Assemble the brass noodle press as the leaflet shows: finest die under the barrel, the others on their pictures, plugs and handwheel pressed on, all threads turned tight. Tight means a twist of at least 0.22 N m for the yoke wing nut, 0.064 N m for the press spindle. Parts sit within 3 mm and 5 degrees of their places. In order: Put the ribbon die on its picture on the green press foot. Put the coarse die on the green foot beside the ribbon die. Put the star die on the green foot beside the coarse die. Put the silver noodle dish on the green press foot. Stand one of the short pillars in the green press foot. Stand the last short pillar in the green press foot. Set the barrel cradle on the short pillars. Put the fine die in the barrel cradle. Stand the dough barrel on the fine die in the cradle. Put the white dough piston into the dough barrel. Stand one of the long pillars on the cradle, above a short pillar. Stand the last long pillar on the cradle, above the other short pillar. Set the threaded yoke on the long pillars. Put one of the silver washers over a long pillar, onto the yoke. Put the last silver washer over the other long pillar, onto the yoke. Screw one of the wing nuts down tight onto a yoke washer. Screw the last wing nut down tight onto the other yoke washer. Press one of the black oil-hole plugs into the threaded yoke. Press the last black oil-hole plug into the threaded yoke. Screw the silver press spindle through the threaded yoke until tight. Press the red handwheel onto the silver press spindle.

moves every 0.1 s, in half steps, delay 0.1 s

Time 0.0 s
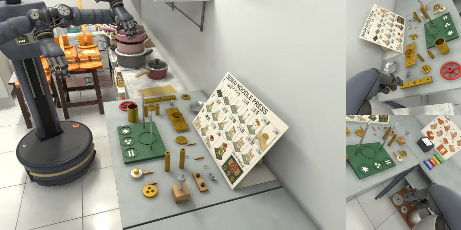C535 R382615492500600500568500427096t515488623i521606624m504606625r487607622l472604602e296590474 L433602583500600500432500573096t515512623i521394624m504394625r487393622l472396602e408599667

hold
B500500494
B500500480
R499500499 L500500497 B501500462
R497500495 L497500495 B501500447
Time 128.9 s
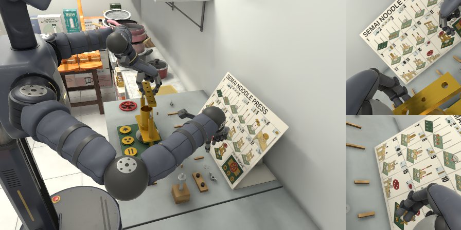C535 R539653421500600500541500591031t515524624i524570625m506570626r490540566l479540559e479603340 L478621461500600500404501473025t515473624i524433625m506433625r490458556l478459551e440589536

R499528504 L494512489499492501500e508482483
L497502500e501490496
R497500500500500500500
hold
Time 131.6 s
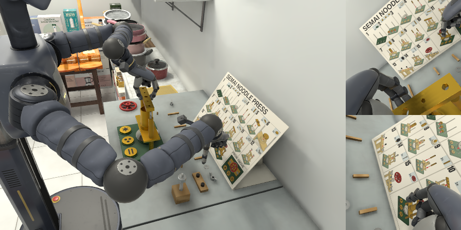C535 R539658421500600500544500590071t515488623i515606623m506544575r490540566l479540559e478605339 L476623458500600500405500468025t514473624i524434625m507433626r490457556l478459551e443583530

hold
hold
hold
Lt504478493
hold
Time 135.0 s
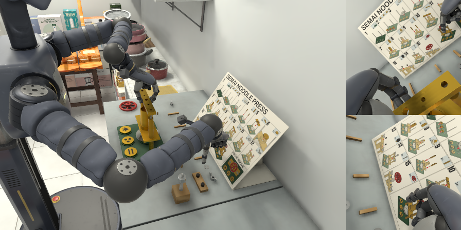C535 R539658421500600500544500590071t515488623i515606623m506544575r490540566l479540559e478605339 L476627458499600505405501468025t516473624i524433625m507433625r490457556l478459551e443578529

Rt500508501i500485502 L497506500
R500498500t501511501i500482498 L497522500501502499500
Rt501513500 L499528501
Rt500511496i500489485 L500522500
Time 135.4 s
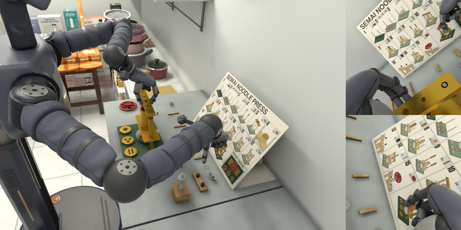C535 R539658421500600500544500590061t515493624i515595626m506544575r490540566l479540559e478605339 L476628458500600505405501468025t516473624i524433625m507433625r490457556l478459551e443579529

Rt500511490i501489485 L500510500
Rt500512484i501490489 L499502499
R499510501t501510486i501491496
R499530501t501511492i500497499
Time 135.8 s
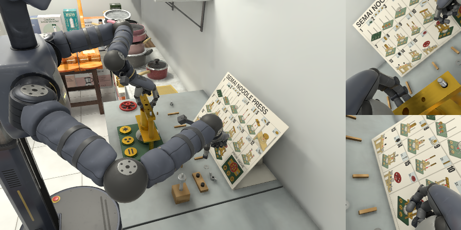C535 R539658421500600500544500590033t516512615i516576609m506544575r490540566l479540559e478605339 L476633459500600506405502469025t516473624i524433625m507433625r490457556l478459551e444581529

R500550503t500502499i501498499
R500562503t500505499i501493498m500500498r500500498l500500499
R500560503i500498500m500500499r500500501l500499501
R500546500m500500501r500500501
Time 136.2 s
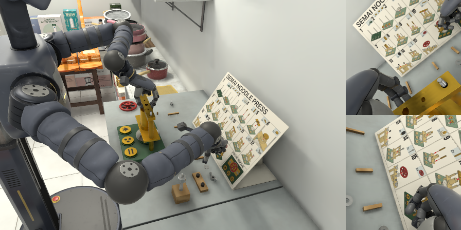C535 R539668422500600500544500590022t516520607i517571607m506544574r490540566l479540559e478609341 L476633458500600506405502469025t516473624i524433625m507433625r490457556l478459551e444581529

R500526500t500503499i500498500m500499500r500500499l501500500
Rt501501500i500501500m500500501r500500499l500501500
R499500501r500501500
Rr500500501
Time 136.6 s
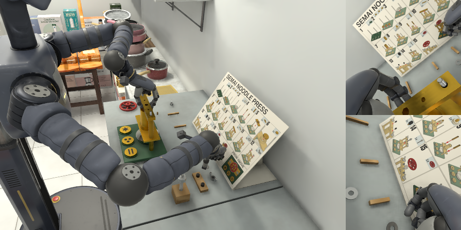C535 R539674422500600500544500590017t516524606i517568607m506543574r490540565l479539559e478612342 L476633458500600506405502469025t516473624i524433625m507433625r490457556l478459551e444581529

Rt500499500
R500510500l500499500
R500526500501502499500
R497536500
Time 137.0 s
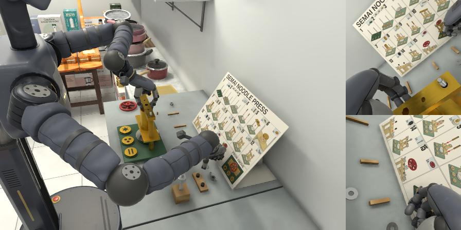C535 R539675422500600500544500590019t517523606i517571607m506544575r490540566l478539560e478612342 L476633458500600506405502469025t516473624i525433625m507433625r490457556l478459551e444581529

R497536500
R500524500
R500512500
hold
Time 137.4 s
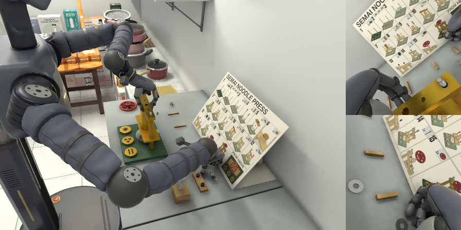C535 R539682422500600500545500589019t517523606i517571607m506544575r490540566l478539560e478615343 L476633459500600506405502469025t516473624i524433625m507433625r490457556l478459551e444581529

R499500499
Ri500500501
hold
Rt500505500i500496501
Ri500495500
Ri500495500
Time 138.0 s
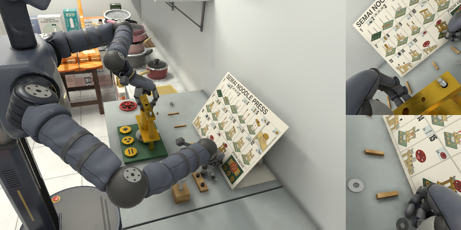C535 R539682422501600500545499589017t517524606i517570608m506544575r490540566l478539560e478615343 L476633459500600506405502469025t516473624i525433625m507433625r490457556l478459551e444581529

Ri500495500
Rt500501500i500495500
Rt500502500i500495500
Rt500503500i500496500
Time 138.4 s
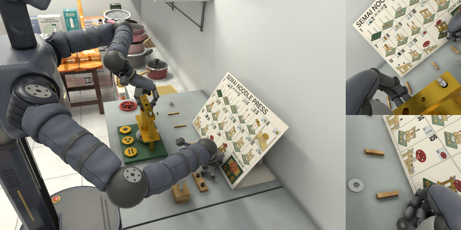C535 R539682422501600500545499589010t517528606i518563607m506544575r490540566l478539560e478615343 L476633459500600506405502469025t516473624i525433625m507433625r490457556l478459551e444581529

hold
Rt500501499i500498499m500500499r500500499l501500499
Rt501503498i501497498m500500497r500500497l501500497
hold
Rt501504499i501495499m500500497r500500497l501500497
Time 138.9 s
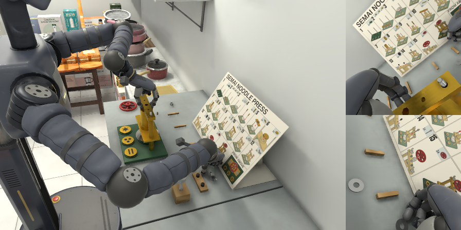C535 R539682422501600500545499589008t517529606i518562608m506544573r490540565l479539559e478615343 L476633458500600506405502469025t516473624i524433625m507433625r490457556l478459551e444581529

Rm500500497r500500497l501501497
Rm500500497r500500497
Rt500503498m500500497r500500497l500501498
R499500501 L499500501t502484496i499507499m499509497
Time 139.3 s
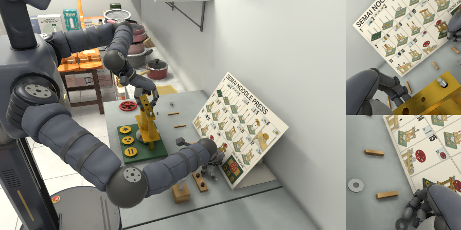C535 R539682422501600500545499589008t518530607i518562608m506544569r490540561l479540555e478615343 L476633459500600506405502469025t516473624i525433625m507433625r490457556l478459551e444581529

R499492501m500500497r500501498l500501498 Lt500495499i500502500m500503499
R500482500 Lt500501500i500499500m500499500
R500472500 Lt500502500i500498500m500498500
R500462500t499503498i501495497m500501498r499501499 L499492501t500503500i500497500m500497500
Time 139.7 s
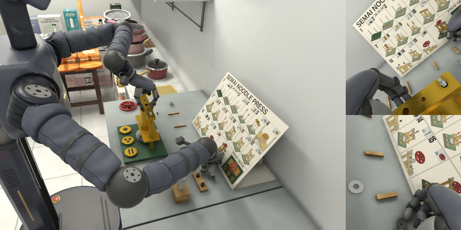C535 R539681422501600500545500589007t518530607i518562609m506544566r490541559l479541553e478615343 L476633459500600505405502469027t516474624i525432626m507432626r490457556l478459551e443581529

R500440500 L500470503t500504500i500496500m500496500e496478502
R497414503 L507452517t499505500i499495500m500495500r500502504l501502502e484450512
R481396515 L522460560500506500500r500501504l500502505e456452555
R462392530 L537478603499510501500r500500505e433482593
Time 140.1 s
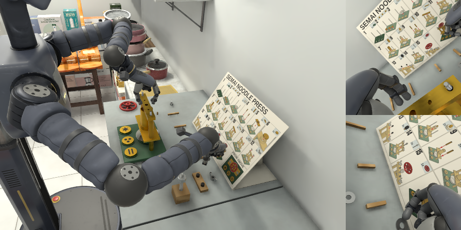C535 R539668422501600500545499589008t518530607i518562609m506545564r490541558l479541552e478610341 L477627460500600506405502469036t516478624i524428626m507428626r490458557l478459551e442576530

R436412556 L545492626496514502500r500501505e421526609
R416436572 L547502633497514500500r500501505l501500502e418540601
R405452576 L547512631499514499500r500501503e417534584
R403456575 L545522624499514499500r500500502l500500502
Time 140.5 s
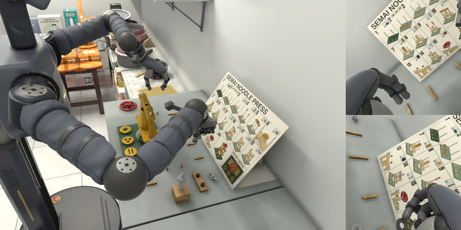C535 R526649433501600500545499589008t517530607i518562608m506545564r490541558l479541552e479603340 L486625485500600504402501478040t515480624i524426626m507426626r490460564l478461556e426578550

R402458576 L540542620497514500500l500500502
R402456579 L536564616497514500500
R402458582e533482562 L531582609497514500500l501500502
R402458579 L527592599499514499500
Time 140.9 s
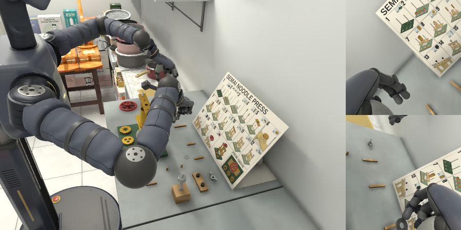C535 R505640449501600500545499589008t517530607i518562608m506545564r490541558l479541552e484601348 L495633510500600502401500488040t515481624i524426626m507426626r490460566l478461559e411586562

R402456576 L525592589499514499500e467538516
R403456575500498503500 L521586578499512499500e479532508
R409460574 L517566561499508499500e489526503
R420468565 L512546540499506499500e497520500
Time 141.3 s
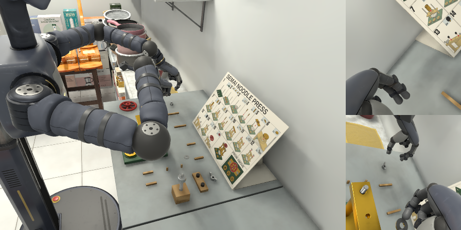C535 R484631466500600500545500589008t517530607i518562608m506545564r490541558l479541552e491596366 L500652530500600501400500498040t515481624i524426626m507426626r490460566l479461560e404595566

R443488546 L505522518e496506502
R467506524 Le500502500
R486508506
hold
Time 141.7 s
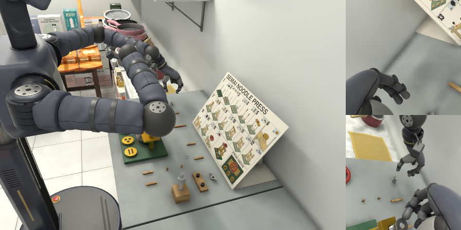C535 R472627476500600500545500589008t517530607i518562608m506545564r490541558l479541552e493594381 L501658536500600500400500501040t515481624i524426626m507426626r490460566l479461560e403597566

L500500500
hold
hold
R500500500
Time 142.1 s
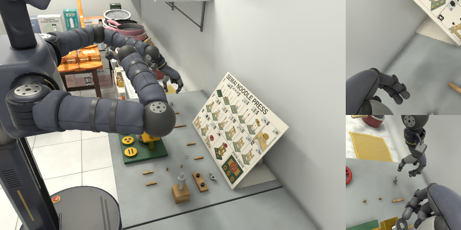C535 R471628476500600500545500590008t517530607i518562608m506545564r490541558l479541552e493594381 L502658536500600500400500501040t515481624i524426626m507426626r490460566l479461560e403597566

hold
R501500499
hold
R500500500
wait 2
Lt500501500i500498500m499501499
Lt500509501i498490501m499512493
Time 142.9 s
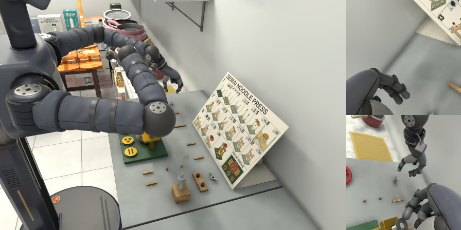C535 R471628476500600500544500590008t517530607i518562608m506545564r490541558l479541552e493594381 L501658536500600500400500501040t515481624i524426626m507426626r490460566l479461560e403597566

Lt500520501i495479501m498523478
Lt500527499i495476499m500527460
Lt500522498i494480497m501517459
hold
